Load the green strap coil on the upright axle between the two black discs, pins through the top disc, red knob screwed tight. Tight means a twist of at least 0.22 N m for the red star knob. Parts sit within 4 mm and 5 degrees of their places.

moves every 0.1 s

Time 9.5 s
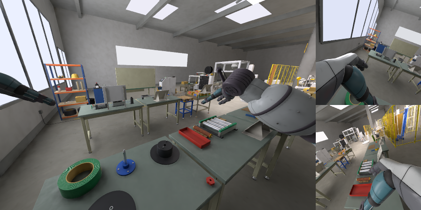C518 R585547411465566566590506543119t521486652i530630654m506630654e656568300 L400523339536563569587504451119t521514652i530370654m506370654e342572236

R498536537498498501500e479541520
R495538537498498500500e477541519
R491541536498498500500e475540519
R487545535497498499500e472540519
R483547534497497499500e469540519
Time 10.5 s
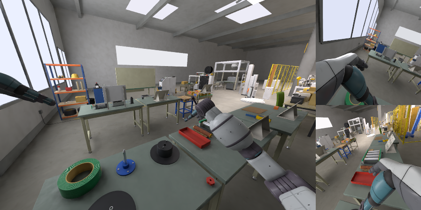C518 R567593443460576552584508553119t521486652i530630654m506630655e626607319 L400523339536563569587504451119t521514652i530370654m506370654e342572236

R463548522496494496500e460530512
R460546519497494496500e460527510
R458545516497495495500e460526509
R458543513497494495500e461523508
R458540511497494495500e462521507
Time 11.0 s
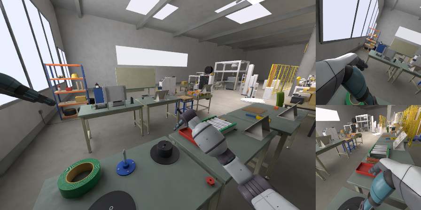C518 R547616452461582542578505562119t521486652i530630654m506630655e606620324 L400523339536563569587504452119t521514652i530370654m506370654e343572236

R459536509498494496500e464518505
R459533506498494495500e466516504
R462529504498494495500e468514504
R464526503498495496500e470512503
R467523502499495497500e474510502
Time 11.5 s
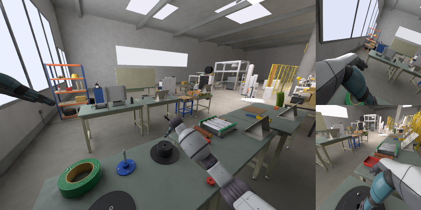C518 R527632454464587535572502569119t521486652i530630654m506630654e588628327 L400523339536563569587504451119t521514652i530370654m506370654e343572236

R471518502499496497500e477508502
R475516500499496497500e481507501
R479514499499497497500e484506501
R484509500500498498500e488503500
R490506500500499499500e492502500
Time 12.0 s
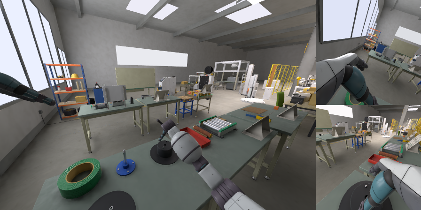C518 R517638454466589532568500573119t521486652i530630654m506630655e579631327 L400523339536563569587504451119t521514652i530370654m506370654e343572236

R495503500500499500500e496501499
hold
hold
hold
hold
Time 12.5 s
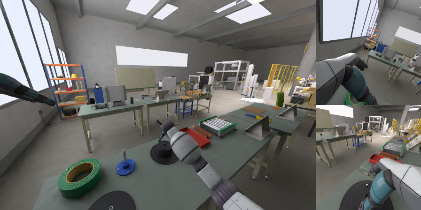C518 R516639454466589531568500574119t521486652i530630654m506630655e578631327 L400523339536563569587504451119t521514652i530370654m506370654e342572236

R500500500t500498500i500503499m500501500
Rt500489496i500513494m500507496
Rt500480489i500523486m500518489
Rt503474482i500526479m500521484
Rt502479483i500518484m500520484
Rt497489489i500510490m500510490
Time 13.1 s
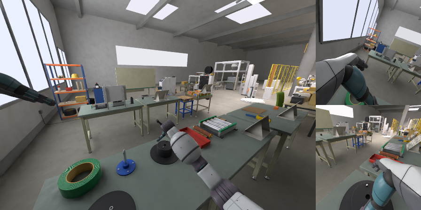C518 R516639454466589531568500574119t524460635i530656635m506652639e578631327 L400523339536563569587504451119t521514652i530370654m506370654e342572236

Rt498496494i500504495m500509492
hold
hold
R500503500m500501499 L498504501
R500508500 L495509503500501500500
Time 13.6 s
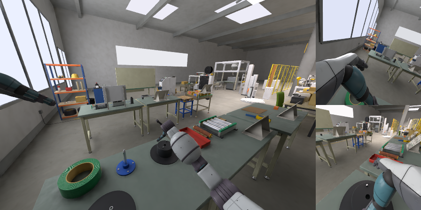C518 R516639454466589531568500574119t521456630i530660630m506661631e578631327 L400523339536563569587504451119t521514652i530370654m506370654e342572235

R500517500 L490519506499503501500
R499523500 L484528508499504501500
R499529500 L479537511499505501500
R500531500 L475543512499506501500
R501529499 L474547513498507501500
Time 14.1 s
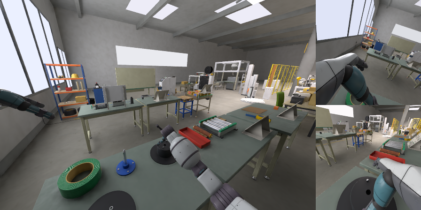C518 R516651454466589531568500574119t521457631i530660630m506661631e577635324 L392538343540565565583504445119t521514652i530370654m506370654e341581223

R500523499 L473548514498507501500
R500516500e501502498 L474548514499507501500e499515468
R500511500 L474548514499506501500
R501506500 L480535510499504501500
R500502500 L490516505500502500500
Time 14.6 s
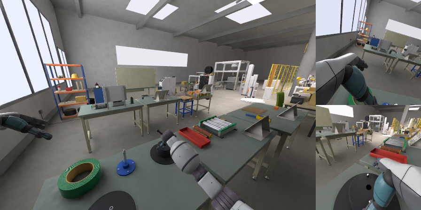C518 R516659454466589531568500574119t521457631i530660630m506661631e578637322 L380561350546568558576504435119t521514652i530370654m506370654e342589209

L498502501
hold
hold
hold
R499504501499500499500 L490519506499503501500
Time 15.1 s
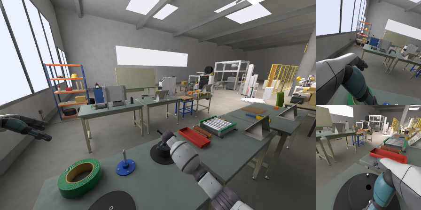C518 R516659454466589531568500574119t521457631i530660630m506661631e578637322 L379562350546567558576504435119t521514652i530370654m506370654e341589209

R498509502 L479538512498505501500
R498515502 L472550515498507501500
R498516501 L472549515499507501500
R499512501 L473548514499507501500
R500509500 L476545513499506501500e503509497
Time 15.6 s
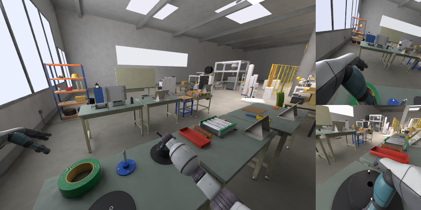C518 R515665454467589530568500574119t521457631i530660630m506661631e576638321 L368584356551570550568503427119t521514652i530370654m506370654e343595204

R501505500 L485529508499503501500
L494511503
R500499500 L500500500
hold
hold
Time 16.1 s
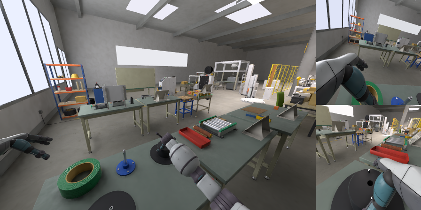C518 R515666454467589531568500574119t521457631i530660630m506661631e576638321 L364591358552571548566503425119t521514652i530370654m506370654e343596204

hold
hold
hold
R500500501
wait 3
Rt501504503i500496504m500496504
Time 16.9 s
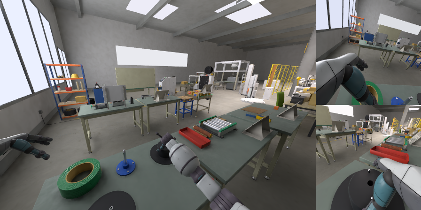C518 R515666455467589530568500574119t521457631i530660630m506661631e576638321 L364591358551571548566503425119t521514652i530370654m506370654e344596204

Rt501506507i500493507m500493507
Rt500510509i500490509m500490509
Rt500512509i500489509m500489509
Rt500512508i500489509m500489509
R500500500t500503504i500489509m500489509
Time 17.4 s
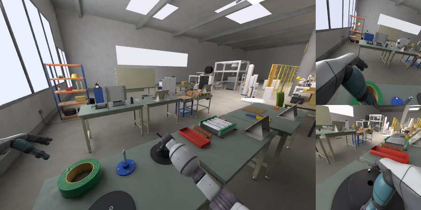C518 R515666455467589530568500574119t521466640i530648641m506649642e576638321 L364591358551571548566503425119t521514652i530370654m506370654e344596204

Rt500494495i500489508m500489508
Rt500493494i500498500m500498501
Rt500503500i500494501m500498498
R498502499t500515508i499489502m500496498
Rt500522511i499484505m500492501
